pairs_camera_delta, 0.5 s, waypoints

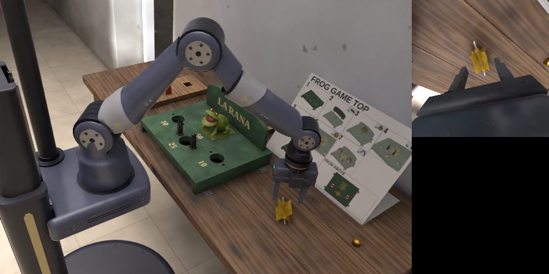R 231 169 1065, -7 80 60, 99 11 -4, 62. Base. Camera 832, 7 -80 -60

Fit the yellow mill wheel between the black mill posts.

position x=-5 y=+49 z=+33 rotation rx=-0.4 ry=-0.2 rz=+0.2 grip=-5 | base forward=+0 left=+0 turn_left=+0.0
